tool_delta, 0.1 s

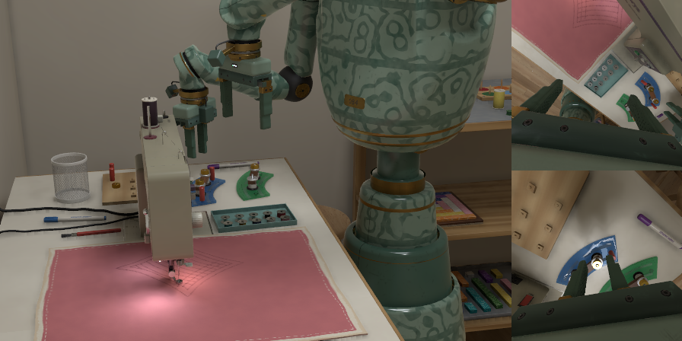R -153 608 1905, 1 100 1, 56 -1 83, 32. L -28 444 1605, 0 100 0, -63 0 78, 110. Base. Camera 696, -1 33 94, 100 2 0

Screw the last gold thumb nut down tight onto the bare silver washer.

R539465500501501469500 L500500500500500500500 B500500500
